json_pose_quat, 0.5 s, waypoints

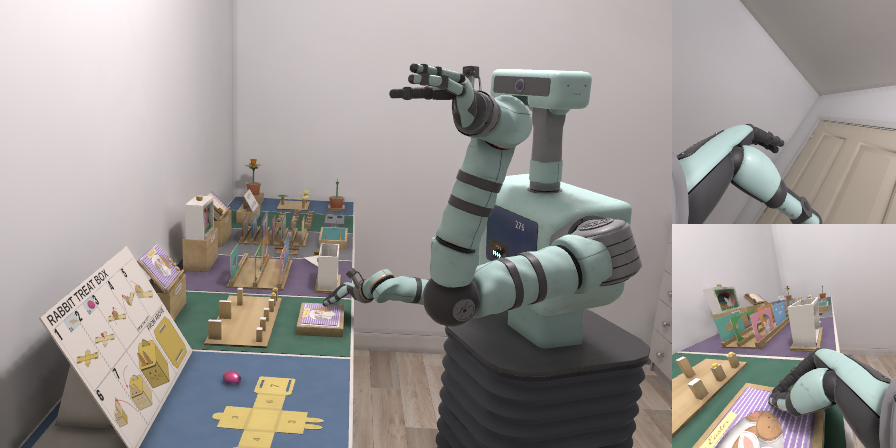R 329 -498 34, 77 -27 -57, -34 -94 -1, 0, tips 14 34 104, 15 43 105, 5 37 60. L 490 317 676, 98 -17 9, -13 -94 -33, 81, tips 13 10 103, 18 -89 104, 3 -89 105. Base. Camera 838 1103 709, -30 -92 -26, -95 30 4
{"right": {"position": [0.329, -0.498, 0.034], "rotation": [0.076, 0.874, -0.152, 0.455], "gripper": 0.000, "thumb": [0.014, 0.034, 0.104], "index": [0.015, 0.043, 0.105], "middle": [0.005, 0.037, 0.060]}, "left": {"position": [0.490, 0.317, 0.676], "rotation": [0.058, -0.652, 0.169, -0.737], "gripper": 0.081, "thumb": [0.013, 0.010, 0.103], "index": [0.018, -0.089, 0.104], "middle": [0.003, -0.089, 0.105]}, "base": [0.000, 0.000, 0.000]}

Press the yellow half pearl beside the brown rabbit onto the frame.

{"right": {"position": [0.329, -0.497, 0.028], "rotation": [0.076, 0.874, -0.153, 0.454], "thumb": [0.016, 0.061, 0.091], "index": [0.019, 0.017, 0.090], "middle": [0.005, 0.037, 0.056]}}
